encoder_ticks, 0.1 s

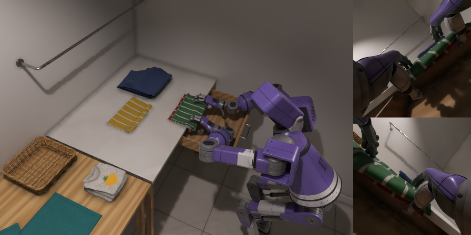R joints 95 60 -83 110 -32 -42 101, 656 -199 818, 76 7 -64, 62 20 76, 72, tips 15 5 125, 21 91 126, 4 93 125, -13 92 121. L joints 114 13 -113 106 -13 -97 105, 598 -39 800, 76 7 -64, -65 8 -76, 85, tips 15 3 124, 21 -97 125, 4 -97 125, -12 -98 122. Torso joints 267. Base. Camera 125 1119 2032, 34 -64 -69, -86 -51 5
3132,2731,1099,3294,1682,1574,3195,72,15,5,125,21,91,126,4,93,125,-13,92,121,3343,2197,766,3249,1896,939,3245,85,15,3,124,21,-97,125,4,-97,125,-12,-98,122,267,0,0,2048

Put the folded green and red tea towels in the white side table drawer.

3136,2737,1100,3304,1691,1572,3188,67,15,5,125,21,88,125,4,89,125,-13,88,121,3343,2197,766,3249,1896,939,3245,85,15,3,124,21,-97,125,4,-97,125,-12,-98,122,267,0,0,2048
